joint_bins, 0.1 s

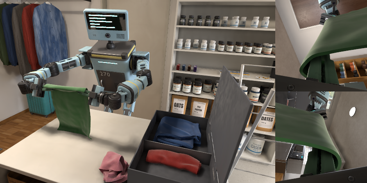R joints 103 27 -87 45 3 73 143, 658 -107 1099, 0 99 10, -46 -9 88, 3. L joints 109 26 -101 46 18 71 138, 662 91 1110, 2 -99 12, 46 -10 -88, 3. Torso joints 436. Base. Camera 1455 673 1467, -89 -28 -35, -31 95 4

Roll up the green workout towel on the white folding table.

126 127 126 125 130 130 138 1 126 127 126 126 129 130 137 1 128 128 128 128
